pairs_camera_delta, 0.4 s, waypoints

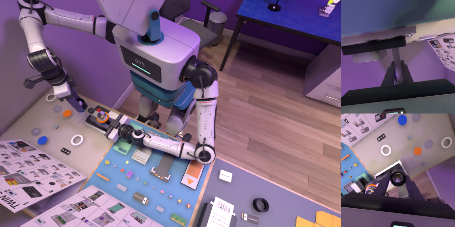R -423 -45 771, -2 49 87, -42 -79 44, 53. L -377 18 836, -89 -35 28, -44 77 -45, 20. Base. Camera 826, 2 -49 -87

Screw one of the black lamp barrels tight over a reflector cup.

R: position x=-1 y=+0 z=+0 rotation rx=+0.0 ry=+0.3 rz=+0.2 grip=-11 | L: position x=+0 y=+3 z=+4 rotation rx=-0.1 ry=+0.5 rz=-0.2 grip=-5 | base forward=+0 left=+0 turn_left=+0.0
